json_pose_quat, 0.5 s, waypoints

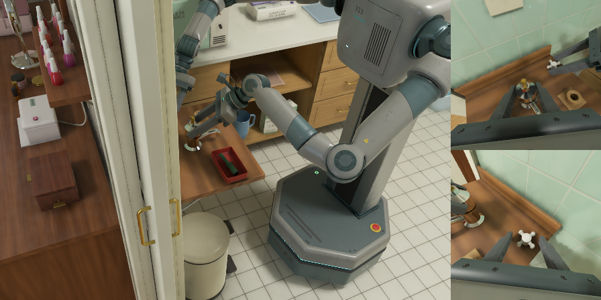R 703 -331 883, 62 33 -71, 46 -89 -1, 72. L 673 -163 940, 62 -40 -67, -55 -84 0, 52. Camera 1185 729 1858, -42 -58 -70, -83 55 5
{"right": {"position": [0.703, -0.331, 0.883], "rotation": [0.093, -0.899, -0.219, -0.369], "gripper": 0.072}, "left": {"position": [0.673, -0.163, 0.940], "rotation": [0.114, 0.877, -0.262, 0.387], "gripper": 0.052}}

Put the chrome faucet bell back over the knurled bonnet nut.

{"right": {"position": [0.707, -0.328, 0.879], "rotation": [0.092, -0.898, -0.218, -0.370]}, "left": {"position": [0.673, -0.163, 0.937], "gripper": 0.042}}
